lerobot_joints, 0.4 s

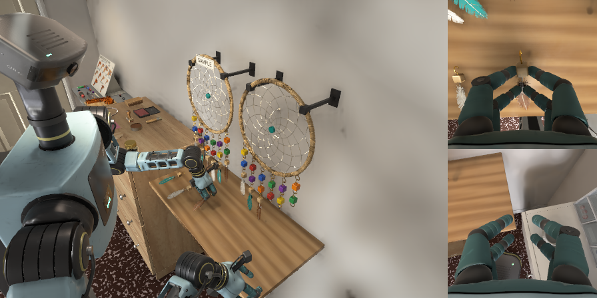R joints -6 40 -26 133 10 -70 125, 436 -174 163, 63 12 -77, 19 -98 0, 29, tips 19 -22 131, 19 23 131, -19 22 131, -19 -22 131. L joints -7 32 -9 113 22 -86 129, 420 307 77, 25 7 -97, 35 -94 3, 13, tips 19 15 130, 19 -14 130, -19 -9 128, -19 9 129. Torso joints 866. Base. Camera 269 -566 874, 21 82 -54, 97 -25 -1
{"right_j1.pos": -6.5, "right_j2.pos": 40.1, "right_j3.pos": -26.4, "right_j4.pos": 132.6, "right_j5.pos": 10.0, "right_j6.pos": -70.0, "right_j7.pos": 125.2, "right_grip.pos": 26, "right_thumb_x.pos": 19.0, "right_thumb_y.pos": -22.2, "right_thumb_z.pos": 131.5, "right_index_x.pos": 18.6, "right_index_y.pos": 22.7, "right_index_z.pos": 130.6, "right_middle_x.pos": -18.6, "right_middle_y.pos": 22.1, "right_middle_z.pos": 131.1, "right_ring_x.pos": -18.6, "right_ring_y.pos": -22.3, "right_ring_z.pos": 131.1, "left_j1.pos": -6.6, "left_j2.pos": 31.9, "left_j3.pos": -8.5, "left_j4.pos": 113.0, "left_j5.pos": 22.0, "left_j6.pos": -86.2, "left_j7.pos": 129.4, "left_grip.pos": 11, "left_thumb_x.pos": 18.5, "left_thumb_y.pos": 14.6, "left_thumb_z.pos": 130.2, "left_index_x.pos": 18.6, "left_index_y.pos": -14.3, "left_index_z.pos": 130.5, "left_middle_x.pos": -18.6, "left_middle_y.pos": -8.7, "left_middle_z.pos": 128.5, "left_ring_x.pos": -18.6, "left_ring_y.pos": 8.6, "left_ring_z.pos": 128.5, "t1.pos": 866.0, "forward.pos": 0.0, "left.pos": 0.0, "turn_left.pos": 0.0}

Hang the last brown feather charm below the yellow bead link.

{"right_j1.pos": -6.5, "right_j2.pos": 40.1, "right_j3.pos": -26.3, "right_j4.pos": 132.7, "right_j5.pos": 10.1, "right_j6.pos": -70.0, "right_j7.pos": 125.2, "right_grip.pos": 26, "right_thumb_x.pos": 19.0, "right_thumb_y.pos": -22.2, "right_thumb_z.pos": 131.5, "right_index_x.pos": 18.6, "right_index_y.pos": 22.8, "right_index_z.pos": 130.5, "right_middle_x.pos": -18.6, "right_middle_y.pos": 22.4, "right_middle_z.pos": 131.2, "right_ring_x.pos": -18.6, "right_ring_y.pos": -22.0, "right_ring_z.pos": 131.3, "left_j1.pos": 1.9, "left_j2.pos": 22.3, "left_j3.pos": -26.0, "left_j4.pos": 114.8, "left_j5.pos": -1.7, "left_j6.pos": -82.0, "left_j7.pos": 139.5, "left_grip.pos": 0, "left_thumb_x.pos": 18.5, "left_thumb_y.pos": 4.6, "left_thumb_z.pos": 126.1, "left_index_x.pos": 18.6, "left_index_y.pos": 1.7, "left_index_z.pos": 122.5, "left_middle_x.pos": -18.6, "left_middle_y.pos": -4.7, "left_middle_z.pos": 126.5, "left_ring_x.pos": -18.6, "left_ring_y.pos": 3.7, "left_ring_z.pos": 126.4, "t1.pos": 865.8, "forward.pos": 0.0, "left.pos": 0.1, "turn_left.pos": 0.0}
